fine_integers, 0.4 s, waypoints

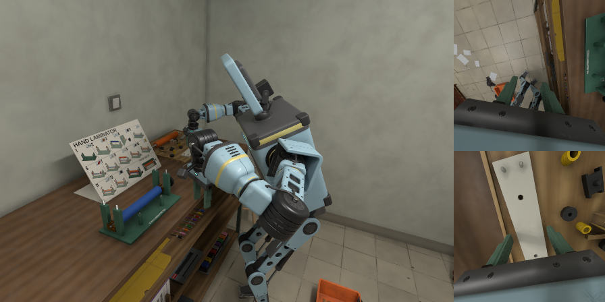R 393 -556 39, 0 0 -100, 91 -40 0, 70. L 380 338 221, 0 0 -100, 51 -86 0, 48. Base. Camera 421 1050 719, -14 -90 -41, -99 13 5
39333,-55614,3886,26295,17136,-31,6956,37996,33781,22053,30300,8285,2,4816,0,0,0

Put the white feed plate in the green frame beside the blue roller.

39335,-55622,2176,26290,17125,11,6956,37967,33776,22063,30295,8285,6,4816,-5,0,-1
